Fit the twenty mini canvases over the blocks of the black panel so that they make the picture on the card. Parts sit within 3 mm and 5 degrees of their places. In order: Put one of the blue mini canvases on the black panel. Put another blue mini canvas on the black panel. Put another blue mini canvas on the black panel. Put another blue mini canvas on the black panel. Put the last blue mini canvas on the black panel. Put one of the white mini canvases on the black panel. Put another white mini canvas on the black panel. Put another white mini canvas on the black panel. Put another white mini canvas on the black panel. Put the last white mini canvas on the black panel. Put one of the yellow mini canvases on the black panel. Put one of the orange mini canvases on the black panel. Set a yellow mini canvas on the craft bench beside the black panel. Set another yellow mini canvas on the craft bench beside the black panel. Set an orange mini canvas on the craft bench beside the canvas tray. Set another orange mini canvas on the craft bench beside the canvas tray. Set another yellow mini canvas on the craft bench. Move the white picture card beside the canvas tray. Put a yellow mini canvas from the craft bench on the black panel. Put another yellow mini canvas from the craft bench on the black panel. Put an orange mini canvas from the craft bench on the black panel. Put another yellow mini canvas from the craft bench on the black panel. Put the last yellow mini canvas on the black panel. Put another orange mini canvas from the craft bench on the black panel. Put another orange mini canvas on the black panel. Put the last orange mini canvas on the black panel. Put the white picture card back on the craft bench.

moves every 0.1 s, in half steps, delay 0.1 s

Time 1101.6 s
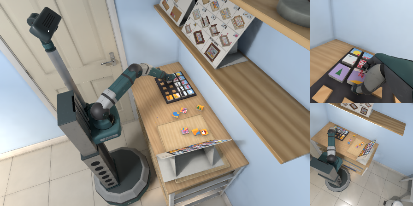C549 R516795567482589541595505531030t515515625i515576625m506544567e455692480

R498476498503496492500
R492476497503496494500
R469484491500494496500
R439494482500494498500
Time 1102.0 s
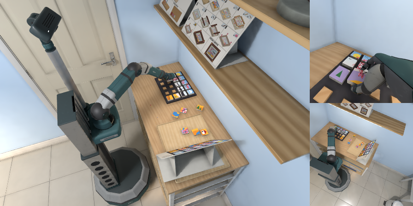C549 R515791566485589542594501533030t515515625i515576625m506544567e454688480

R404500471500490500500
R381500465500488500500
R367500461500486502500
R369504462500486502500
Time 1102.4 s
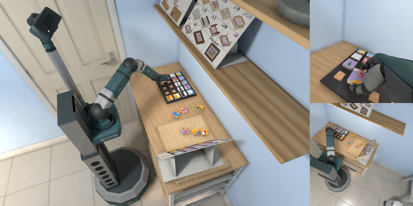C549 R498790561483589542592499539030t515515625i515576625m506544567e448678479

R387520467498486502500
R410540475498488502500
R445556487
R474560496t500506499i501495500
